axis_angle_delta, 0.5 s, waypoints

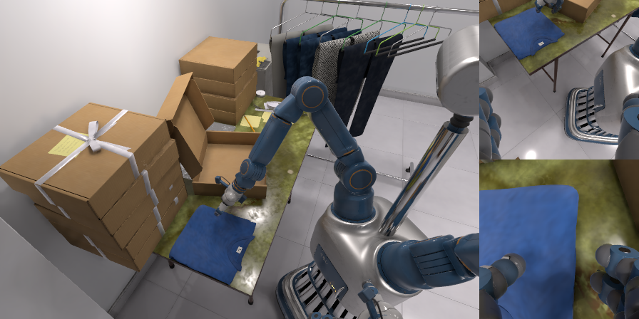R 476 -330 69, 51 -14 -85, -65 -70 -28, 63, tips 0 -43 116, 15 43 117, -15 43 117. L 369 189 315, 5 -75 -66, -98 -15 10, 115, tips 0 72 116, 15 -71 117, -15 -71 117. Camera 634 289 931, -25 -67 -70, -93 37 -2

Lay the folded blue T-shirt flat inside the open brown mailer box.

right position: 0.2 -0.1 -0.3; rotation: 0.70 -0.31 -0.64 1.0; gripper: 6.7; thumb: 0.0 -0.2 0.0; index: 0.0 0.1 0.0; middle: 0.0 0.1 0.0
left position: 0.0 0.1 -0.1; rotation: 0.52 0.71 -0.47 0.1
